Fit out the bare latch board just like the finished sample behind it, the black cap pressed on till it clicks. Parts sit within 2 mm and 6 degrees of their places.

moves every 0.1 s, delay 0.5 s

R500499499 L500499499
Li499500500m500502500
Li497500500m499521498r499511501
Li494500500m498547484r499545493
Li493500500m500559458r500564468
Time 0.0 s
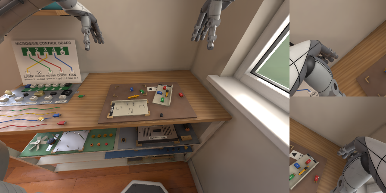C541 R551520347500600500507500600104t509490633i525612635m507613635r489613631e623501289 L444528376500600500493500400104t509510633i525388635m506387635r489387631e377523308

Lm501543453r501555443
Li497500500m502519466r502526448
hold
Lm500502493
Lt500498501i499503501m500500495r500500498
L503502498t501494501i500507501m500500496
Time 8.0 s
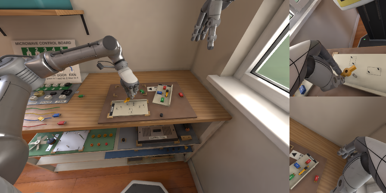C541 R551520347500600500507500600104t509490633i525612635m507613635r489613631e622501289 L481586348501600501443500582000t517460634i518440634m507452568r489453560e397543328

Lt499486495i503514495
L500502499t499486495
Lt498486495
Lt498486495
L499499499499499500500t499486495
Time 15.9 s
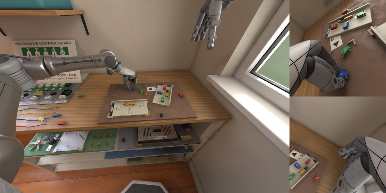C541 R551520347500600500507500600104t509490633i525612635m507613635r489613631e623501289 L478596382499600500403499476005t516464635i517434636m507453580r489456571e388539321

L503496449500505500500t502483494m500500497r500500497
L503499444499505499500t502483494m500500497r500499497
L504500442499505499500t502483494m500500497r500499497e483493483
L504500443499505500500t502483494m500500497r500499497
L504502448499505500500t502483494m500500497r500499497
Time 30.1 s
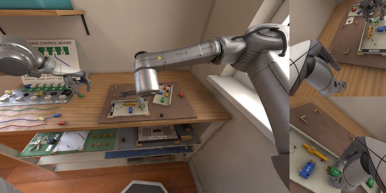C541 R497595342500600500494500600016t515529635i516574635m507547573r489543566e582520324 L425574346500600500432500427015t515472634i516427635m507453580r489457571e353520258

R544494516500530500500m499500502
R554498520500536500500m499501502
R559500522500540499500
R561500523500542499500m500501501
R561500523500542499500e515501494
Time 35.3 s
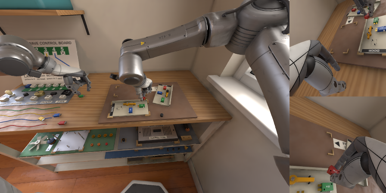C541 R495587348501600500537500593004t516537635i517565636m507548568r489546561e568506321 L425574346500600500432500427015t515472634i516427635m507453580r489457571e353520258

R488511496500493502500t500518494
R496506499t500518494
R500502499t500518494
Rt500518494
Rt500518494
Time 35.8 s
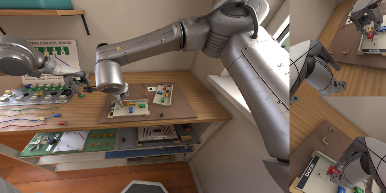C541 R469590340501600500495500600004t516537635i517565636m507549568r489546560e551510323 L425574346500600500432500427015t515472634i516427635m507453580r489457571e353520259

R501499499t500518494
R501499498501499500500t500518494
R501499497t500518494
R501500498501499499500t500517494
R500501499t500517494
R500504499t500517494
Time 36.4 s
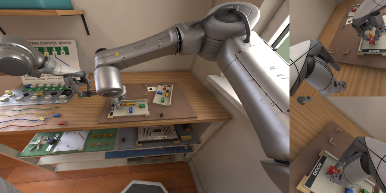C541 R467592339499600500493500600004t516537635i517565636m507549568r489546560e551511323 L425574346500600500432500427015t515472634i516427635m507453580r489457571e353520259

R501505499t500518494i504481493
R501504499t500518494
Rt500518494i503481493
Rt500518494
R501499499t500518494
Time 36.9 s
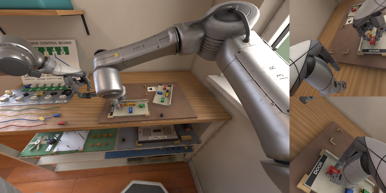C541 R467593339501600501491499600004t516536635i517565636m507549568r489546560e550511323 L425574346500600500432500427015t515472634i516427635m507453580r489457571e353520259

Rt500514496i502486495
R501501499t500505499i501495499
R501502499t500499500i501500500
R501502499i501501500
Ri500501500
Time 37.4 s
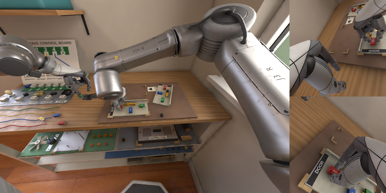C541 R467594339501600501491499600004t516536635i517565635m507549568r489546560e550512323 L425574346500600500432500427015t515472634i516427635m507453580r489457571e353520259

Rt500499500i500501500
Rt499497500i499503500
Rt499492499i499507499m500499503r500499503
Rt499491499i499508499m500500505r500498506
Rt499492499m500499508r500497507
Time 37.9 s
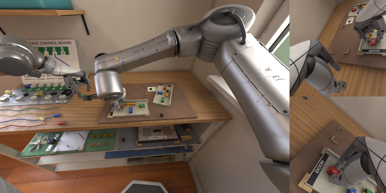C541 R467595339500600501491499600007t516535635i518567636m507549568r489546560e550512324 L425574346500600500432500427015t515472634i516427635m507453580r489457571e353520259

R501498499i499500500m500500505r500498507
R501489499t500499500m500501504r500499505
R503480498t500502501m500500502
R510478497500498500500t500503501i500498500m500500502
R520482495500496500500t500503500m500500502r500500501
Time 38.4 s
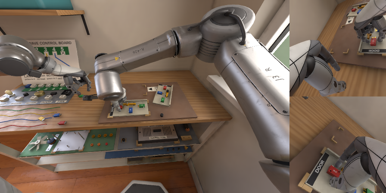C541 R467595339501600501491499600019t515527634i516575635m507548573r489544566e550512324 L425574346500600500432500427015t515472634i516427635m507453580r489457571e353520259

R533489493500494500500m500500502
R544495491500492500500t500501500
R550498489499490500500m500500502
R553499488499490500500e561498489
R554500488499489500500m500500502e563499484
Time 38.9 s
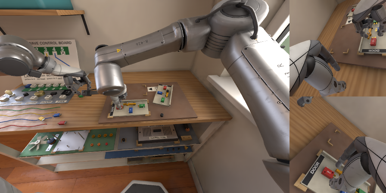C541 R471588338501600501489499599017t515528634i516573635m507548577r489543571e556508322 L425574346500600500432500427015t515472634i516427635m507453580r489457571e354520259

R554500488500489500500m499499501
R554499488499490500500
R552500489499491499500
R544502491499492499500
R534505492500493500500
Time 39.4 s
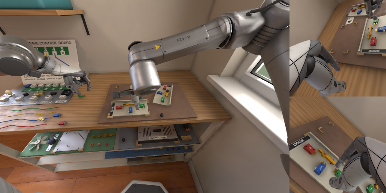C541 R493586334500600501474499597015t515529634i516572635m507548579r489543571e578505319 L425574346500600500432500427015t515472634i516427635m507453580r489457571e353520258

R522509495499495500500
R513511497
R505508498
R502503499
hold
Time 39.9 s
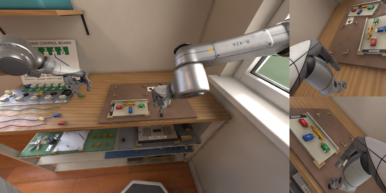C541 R519587328499600501457499590015t515529634i516572635m506547580r489543571e613509304 L424574346500600500432500427015t515472634i516427635m507453580r489457571e353520258

hold
R501507499500503500500
R500514499501505499500e490504511
R500516499500504499500e491505511
R500511499500502500500
R501506498
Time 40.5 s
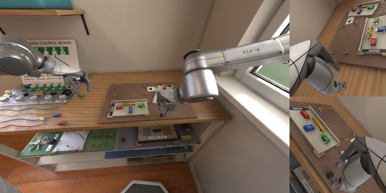C541 R523591328500600500455500589015t515529634i516572635m506547580r489543571e617511302 L424574346500600500432500427015t515472634i516427635m507453580r489457571e353520258

hold
R501500499
hold
hold
hold
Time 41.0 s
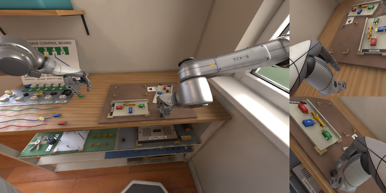C541 R522597327500600500460500592015t515529634i516572635m506547580r489543571e614514306 L424574346500600500432500427015t515472634i516427635m507453580r489457571e353520258

R501499499500498500500t501504500i500498500
R501499499500497500500t501505500i500496500
Rt501505500
R501500499500499500500t501504500i500496500
Rt500504500i500496500
Rt501504500i501496500
Rt501504500i501495500
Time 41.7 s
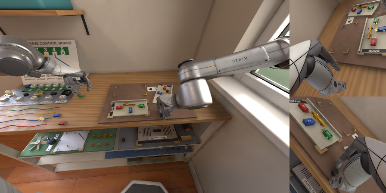C541 R522597328500600500458500591013t515530634i516571635m506547580r489543571e614514306 L424574346500600500432500427015t515472634i516427635m507453580r489457571e353520258

Rt501504500i501494500
R500498498t500501499i500497499
R500490498t500505498i500493497m500500499r500500499
R498480500500499500500t501510497i501490496m501500497r500500497
R490475503500497500500t501513496i502489496
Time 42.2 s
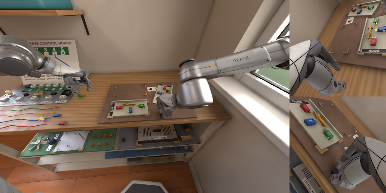C541 R523597328500600500457500590004t516537634i517568636m506547580r489543571e615514306 L424574346500600500432500427015t515472634i516427635m507453580r489457571e353520259

R479476507500495500500t501512496m500500496r500500497
R466485512500492500500t501512496i502490497m500500497r500500497
R456494517500490500500t501511497m500500497r500500497e466500523
R450499519500488501500t501511497m500500497r500500497e460503525
R447499520500487501500e459508525
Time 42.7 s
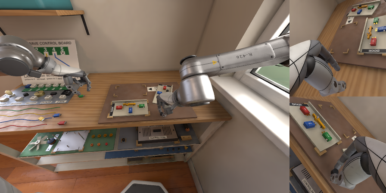C541 R522593328500600500457500590003t516537634i517565635m507547579r489543570e615512304 L424574346500600500432500427015t515472634i516427635m507453580r489457571e353520258

R447499519501487501500t501511497m500500497r500501497e459512524
R449500518501488501500e460514522
R457500515501490502500t501511497m500500497r500501497e466513517
R467501512501492502500
R480506507501495501500t501511497m500501497r500501498
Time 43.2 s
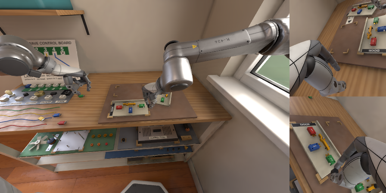C541 R501586336501600500442501581002t517538634i517565635m507547574r489543565e597510315 L424574346500600500432500427015t515472634i516427635m507453580r489457571e353520258

R490509504
R497507501500499501500
Rt501511496m500501499r500502499
hold
R501499499
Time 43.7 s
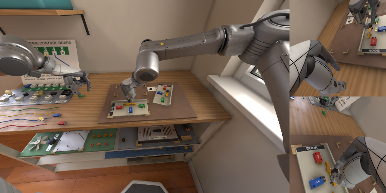C541 R480587344501600500429501570002t517538634i517565635m507547570r489545562e582514322 L425574346500600500432500427015t515472634i516427635m507453580r489457571e353520258

hold
R501501500
R501502500501501501500
R501504500
R501505499
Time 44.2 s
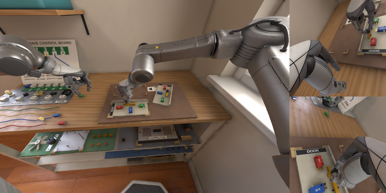C541 R477590345500600500427500568003t517538634i517565635m507549568r489547560e580517323 L425574346500600500432500427015t515472634i516427635m507453580r489457571e353520258

hold
R501502499
hold
hold
Rt501508498i501492498
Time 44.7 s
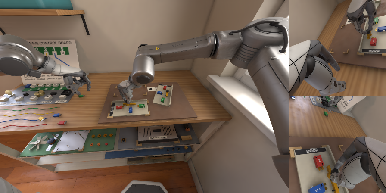C541 R477591345499600501428499569003t517538634i517565635m507549568r489547560e580518324 L425574346500600500432500427015t515472634i516427635m507453580r489457571e353520258

Rt500503499i500497499
Rt500499500i500501500
hold
Ri500501500
Rt500499500i500501500
Rt500497500i500503500
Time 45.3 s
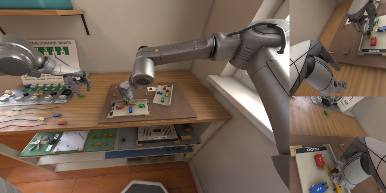C541 R477592345499600501428499569003t517538634i517565635m507549568r489547560e580518324 L425574346500600500432500427015t515472634i516427635m507453580r489457571e353520258

hold
Rt500497500m500500501r500499501
Ri499500500m500499506r500498505
Rt500498500i499500500m500498508
Rm500499507r500499506
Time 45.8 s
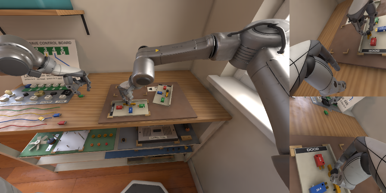C541 R477592345499600501428499569006t516536634i517567635m507549568r489547560e580518324 L425574346500600500432500427015t515472634i516427635m507453580r489457571e353520258

R501500499m499501504r500499506
Rm500500502r500499505
Rm500500502r500499504
R500498498m500500502
R500496498m500500502
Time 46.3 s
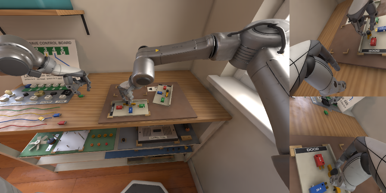C541 R477592345499600501428499569010t516533634i517570636m507548573r489545564e580518324 L425574346500600500432500427015t515472634i516427635m507453580r489457571e353520258

R500492498m500500502r500500501
R501490499
R501492499m500500502
hold
hold
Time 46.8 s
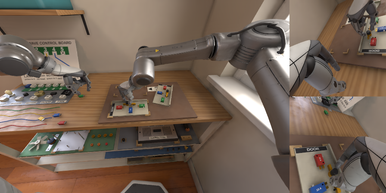C541 R477592345499600501428499569011t515532634i517570636m507548578r489544571e580518324 L425574346500600500432500427015t515472634i516427635m507453580r489457571e353520258

hold
R500500499499500499500t500503500i500496500
Rt500504500i500495500
Rt501504500i501495500
R501500499t501504500i501494500
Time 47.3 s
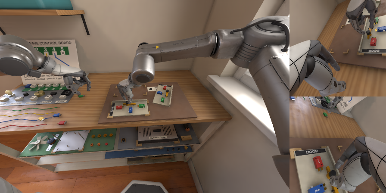C541 R477589345499600501428499569011t515532634i517570636m507547580r489544571e580517323 L425574346500600500432500427015t515472634i516427635m507453580r489457571e353520258

Rt501504500i501495500
R501501499500499500500i500496500
Rt501504500
Rt500503499i500495498m500500499r500500499
R501501499t500507498i501491497m500500497r500500497
R501503499t501510497i502489496m500500496
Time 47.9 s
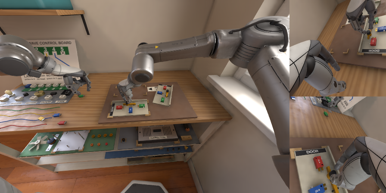C541 R477590345500600500428500569003t516537634i517563636m507547580r489544571e579517323 L425574346500600500432500427015t515472634i516427635m507453580r489457571e353520258

R501505499t500508497r500500497
R502508499t500507498i501491497m500500497r500500497
R502509499t500506498m500500497r500500497
R502510498t500507498m500500497r500500497
Rt500506498m500500497r500501497
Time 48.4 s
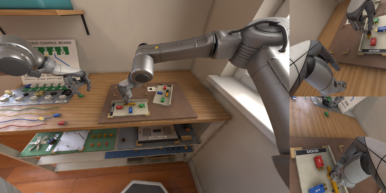C541 R477590345500600500427500568000t517543633i518557634m507547579r489544570e579517324 L425574346500600500432500427015t515472634i516427635m507453580r489457571e353520258

Rt500505498i501493497m500500497r500501497
Rt500504499i501494498m500500497r500501497
Rt500504499i501495498m500500497r500501497
Rt500504499
R502505498t499500499i500499499m500500501r500500501
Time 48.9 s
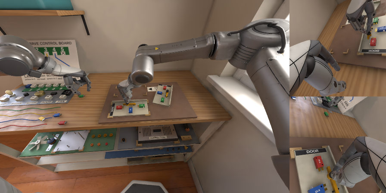C541 R476590346500600500427500568000t517543633i518556634m507547574r489544566e579518324 L425574346500600500432500427015t515472634i516427635m507453580r489457571e353520259

R502500498t499493501i499507501m500499505r500499506
R502498498t498489501i498512501r500499508
R502496498t498488502i498514502m500498505r500500507
R501497499i499512501m500499504r500499505
R501499499t500497500i500504500
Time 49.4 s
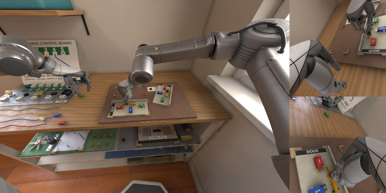C541 R476590346500600500427500568000t517543633i518556634m507548570r489546561e579518324 L425574346500600500432500427015t515472634i516427635m507453580r489457571e353520259

R501504499m499500502
R501506499i500498500m499501502
R500507499
R500507499
R501504499m500501501
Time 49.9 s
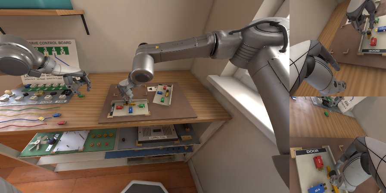C541 R477589345500600500427501568011t515531634i516571636m507546577r489544570e580517324 L425574346500600500432500427015t515472634i516427635m507453580r489457571e353520258

hold
hold
hold
Rt500502501i500496500
Rt500503501i500494500
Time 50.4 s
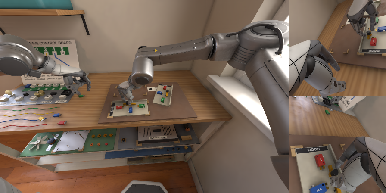C541 R477593345500600499427501568011t515531634i517570636m506547579r489543571e579519324 L425574346500600500432500427015t515472634i516427635m507453580r489457571e353520258

Rt500504500
Rt501506500i501494500
Rt501506500i500499500
Rt500501500i500497499
Rt500505498i501493497m500500499
Rt501509496i502488496m500500496r500500497
